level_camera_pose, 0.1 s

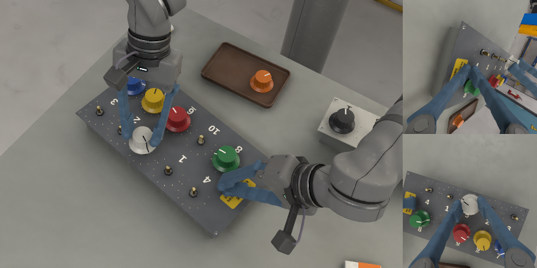R -79 702 423, -10 93 -35, -96 0 28, 33. L 70 750 349, -64 70 32, -62 -71 32, 0. Camera 815, 3 86 51, 100 -3 0
R480676356490593465404500528033 L517687337436570532438429532000

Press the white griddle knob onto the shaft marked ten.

R480675356490593465404500528000 L518692338437571532437429532000
